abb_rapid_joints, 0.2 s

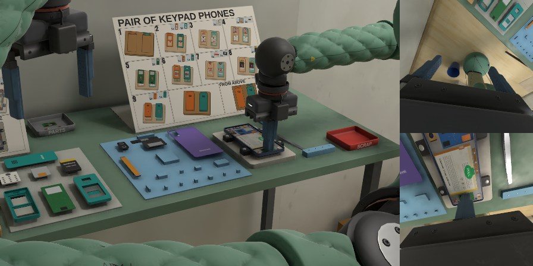R joints 103 63 -95 135 -81 91 -85, 537 -245 36, 0 0 -100, -39 -92 1, 0. L joints 119 65 -83 120 -61 112 -118, 550 328 302, 0 0 -100, 0 -100 0, 110. Torso joints 490. Camera -111 798 604, 58 -71 -41, -77 -64 3
T_ROB_R: MoveAbsJ [102.9,63.1,-94.6,135.4,-81.4,90.9,-84.7], vmax, fine, tool0;
T_ROB_R: g_MoveTo 0.0;
T_ROB_L: MoveAbsJ [119.5,64.6,-82.6,120.0,-60.6,111.8,-118.0], vmax, fine, tool0;
T_ROB_L: g_MoveTo 110.0;
Set_torso [489.9];

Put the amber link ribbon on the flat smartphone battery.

T_ROB_R: MoveAbsJ [102.7,63.1,-94.6,135.5,-81.6,90.8,-84.7], vmax, fine, tool0;
T_ROB_R: g_MoveTo 0.4;
